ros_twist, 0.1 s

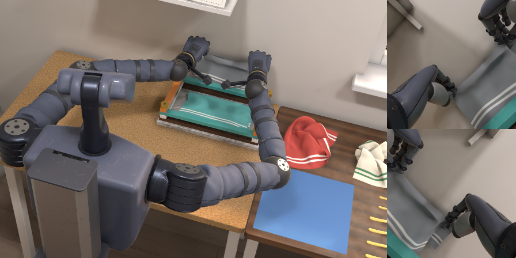R 797 -277 943, 74 0 -67, 65 22 73, 0, tips 15 32 123, 21 45 124, 5 43 123, -13 47 122, -28 49 110. L 796 -89 944, 74 0 -67, -65 24 -72, 0, tips 14 -40 122, 21 -46 124, 3 -46 125, -13 -47 122, -28 -49 110. Base. Camera -839 -427 2144, 71 15 -69, 28 -96 8

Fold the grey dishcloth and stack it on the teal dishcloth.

right_twist: {linear: {x: -0.013, y: -0.003, z: -0.006}, angular: {x: -0.02, y: 0.13, z: 0.00}}
right_gripper: {position: 0.000}
right_thumb: {thumb_x: 0.000, thumb_y: 0.000, thumb_z: 0.000}
right_index: {index_x: 0.000, index_y: 0.000, index_z: 0.000}
right_middle: {middle_x: 0.000, middle_y: 0.000, middle_z: 0.000}
right_ring: {ring_x: 0.000, ring_y: 0.000, ring_z: 0.000}
right_little: {little_x: 0.000, little_y: 0.000, little_z: 0.000}
left_twist: {linear: {x: -0.020, y: 0.002, z: -0.006}, angular: {x: 0.05, y: 0.08, z: 0.00}}
left_gripper: {position: 0.000}
left_thumb: {thumb_x: 0.000, thumb_y: 0.000, thumb_z: 0.000}
left_index: {index_x: 0.000, index_y: 0.000, index_z: 0.000}
left_middle: {middle_x: 0.000, middle_y: 0.000, middle_z: 0.000}
left_ring: {ring_x: 0.000, ring_y: 0.000, ring_z: 0.000}
left_little: {little_x: 0.000, little_y: 0.000, little_z: 0.000}
cmd_vel: {linear: {x: 0.000, y: 0.000}, angular: {z: 0.00}}
